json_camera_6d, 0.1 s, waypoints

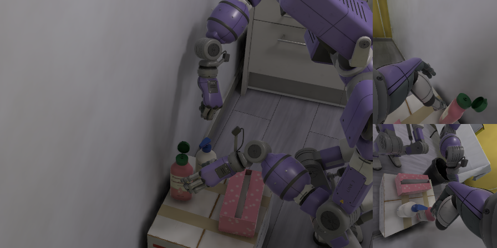R 61 -26 2004, -31 68 67, 39 73 -56, 0, tips 21 44 80, 18 47 124, 6 44 75, -10 40 66. L 27 154 1923, -54 16 82, 67 -51 54, 77, tips 15 -1 124, 21 -93 126, 4 -93 125, -12 -94 122. Camera 1953, 2 -72 -70
{"right": {"position": [0.061, -0.026, 2.004], "rotation": [0.869, -0.088, 0.488, 0.389, 0.730, -0.561], "gripper": 0.000, "thumb": [0.021, 0.044, 0.080], "index": [0.018, 0.047, 0.124], "middle": [0.006, 0.044, 0.075], "ring": [-0.010, 0.040, 0.066]}, "left": {"position": [0.027, 0.154, 1.923], "rotation": [-0.509, -0.844, -0.170, 0.668, -0.512, 0.540], "gripper": 0.077, "thumb": [0.015, -0.001, 0.124], "index": [0.021, -0.093, 0.126], "middle": [0.004, -0.093, 0.125], "ring": [-0.012, -0.094, 0.122]}}

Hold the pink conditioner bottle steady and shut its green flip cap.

{"right": {"position": [0.042, -0.012, 2.008], "rotation": [0.925, 0.094, 0.369, 0.201, 0.702, -0.683], "gripper": 0.001, "thumb": [0.021, 0.044, 0.080], "index": [0.018, 0.048, 0.125], "middle": [0.006, 0.044, 0.075], "ring": [-0.010, 0.040, 0.067]}, "left": {"position": [0.032, 0.151, 1.956], "rotation": [-0.478, -0.862, -0.170, 0.710, -0.493, 0.503], "gripper": 0.077, "thumb": [0.015, -0.001, 0.124], "index": [0.021, -0.093, 0.125], "middle": [0.004, -0.092, 0.125], "ring": [-0.013, -0.093, 0.122]}}
